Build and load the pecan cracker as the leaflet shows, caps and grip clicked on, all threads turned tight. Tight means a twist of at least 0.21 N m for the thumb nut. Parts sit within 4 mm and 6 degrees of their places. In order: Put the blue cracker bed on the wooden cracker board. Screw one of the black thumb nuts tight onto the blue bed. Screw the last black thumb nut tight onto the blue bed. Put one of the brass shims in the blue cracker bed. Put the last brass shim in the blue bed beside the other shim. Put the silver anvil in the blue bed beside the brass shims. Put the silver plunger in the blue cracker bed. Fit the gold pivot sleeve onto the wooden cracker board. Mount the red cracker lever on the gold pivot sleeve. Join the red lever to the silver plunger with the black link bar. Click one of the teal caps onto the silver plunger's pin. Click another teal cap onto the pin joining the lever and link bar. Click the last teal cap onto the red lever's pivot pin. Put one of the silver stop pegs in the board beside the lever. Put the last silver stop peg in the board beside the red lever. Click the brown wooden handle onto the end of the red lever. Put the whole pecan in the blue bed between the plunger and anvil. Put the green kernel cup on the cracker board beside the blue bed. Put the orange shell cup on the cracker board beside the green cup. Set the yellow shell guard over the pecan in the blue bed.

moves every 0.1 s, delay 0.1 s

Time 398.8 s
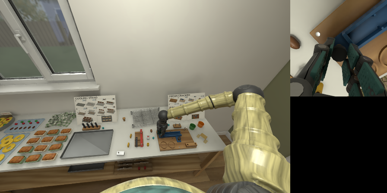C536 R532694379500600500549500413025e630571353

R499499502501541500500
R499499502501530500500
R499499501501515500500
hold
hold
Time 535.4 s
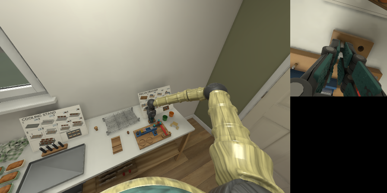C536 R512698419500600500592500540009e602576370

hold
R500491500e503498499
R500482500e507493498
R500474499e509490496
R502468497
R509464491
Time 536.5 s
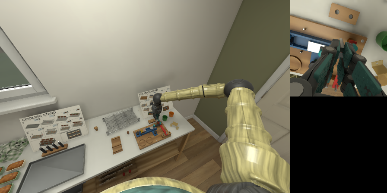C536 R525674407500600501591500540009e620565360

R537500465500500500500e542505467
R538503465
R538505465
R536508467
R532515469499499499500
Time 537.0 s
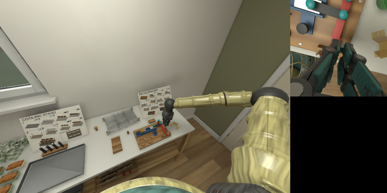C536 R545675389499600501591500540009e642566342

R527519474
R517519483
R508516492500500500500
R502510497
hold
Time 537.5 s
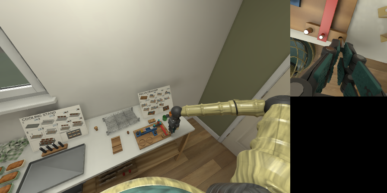C536 R556684379500600501591500541009e652571331

hold
hold
R500504501
R499508501
R499509501
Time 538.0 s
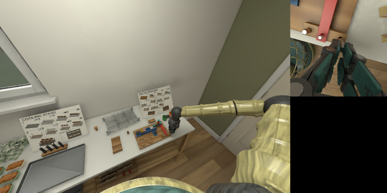C536 R556685380500600501591500541009e652571331

R498509500
R499511499
R500513500
R500512500
R500509499e500505501
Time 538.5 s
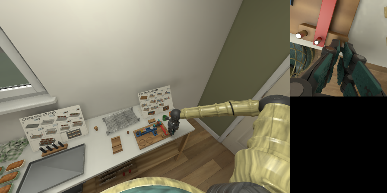C536 R556692380500600501591500541009e650572334

hold
hold
R499500500
hold
R499500500500500500510
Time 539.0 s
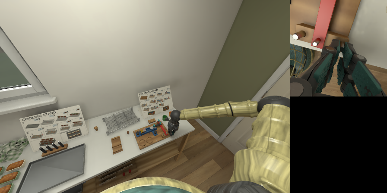C536 R556694380500600501591500541009e650574334

R500500500500500500508
hold
hold
hold
hold
R499489499
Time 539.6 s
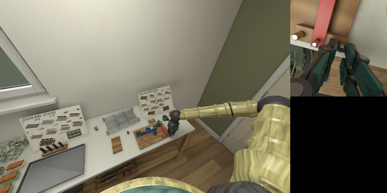C536 R556694380500600501591500541017e650574334

R498479500500500500539
R495472500500499500500
R488472500500498500500
R472478503500496500500
R458486504499495500500
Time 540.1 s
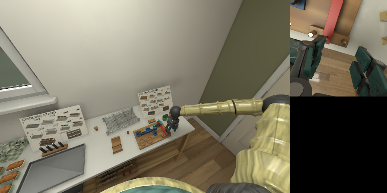C536 R552682380499600501590500543056e651571332

R449492506499495500500e464494538
R446496506500495499500e460495540
R446498504500495500500e456495539
R446500504500494500500e456496536
R446501505500494500500e455500533
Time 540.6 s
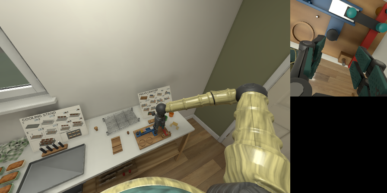C536 R521679383500600500585500553056e626567356

R446501505500494501500
R446501505500495501500
R446500504501495500500
R446500504501494500500
R447501505500494501500e454506519
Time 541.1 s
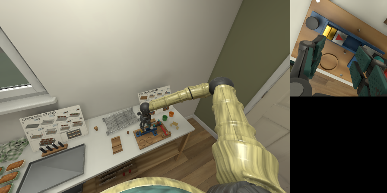C536 R492679385500600501578499562056e598566371

R448501505500495501500e455507516
R448501505500495500500e452505515
R447501505500494500500e452505513
R445500504501494501500
R447502504501495501500
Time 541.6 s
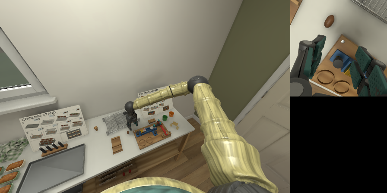C536 R466680387500600500572500569056e576569378

R447501505501495501500
R447501505500494500500
R447501505500494500500
R447501505501495500500e453512500
R447501504501495501500e453514497
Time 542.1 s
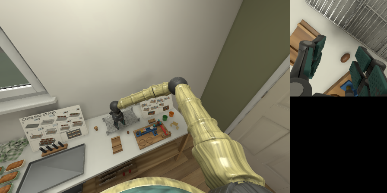C536 R436680389500600500565500576056e548572381

R447502504500494501500
R447502505501494501500
R447501505501495500500
R447501505501495500500
R447502505501494501500
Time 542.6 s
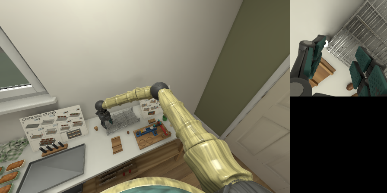C536 R407682392501600500556500583056e521579377

R448504505501494501500
R451507505501495500500
R455508505501495500500
R467511504501496501500
R481512503
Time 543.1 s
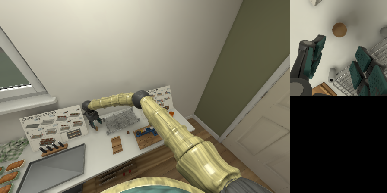C536 R380685394501600499548500588056e493588367

R494508502501499501500
R499502501
hold
hold
R501500500
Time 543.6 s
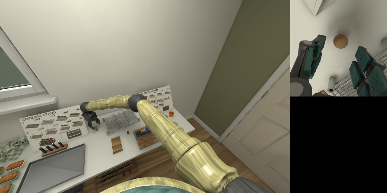C536 R377687394500600500546500589056e487591363

hold
R499504502500500500487
R495511504
R493518503
R494522503
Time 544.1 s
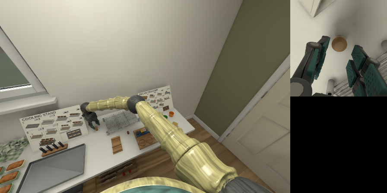C536 R375691395500600500546500589043e485593362

R497521502501500500500
R500516501
R500510499
hold
hold
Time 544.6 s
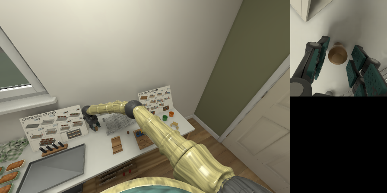C536 R374699396500600500546500589043e481600358

hold
R500500500500500500480
hold
hold
hold
hold
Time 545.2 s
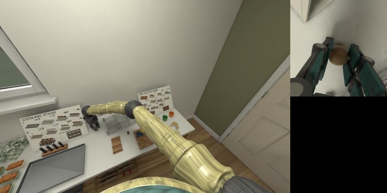C536 R374699396500600500546500589029e481600358

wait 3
R500489500500499500500
R501477500500497500500
R506464500500492500500
R513457498500487500500
R525457498499484500500
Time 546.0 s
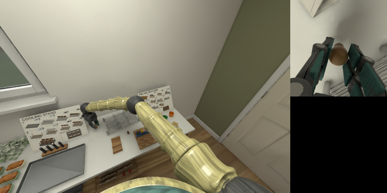C536 R376688396500600501538499592029e485594361

R537464496499484499500
R547475495499484499500
R552485494499483499500
R555494495498483499500
R555498495498483499500
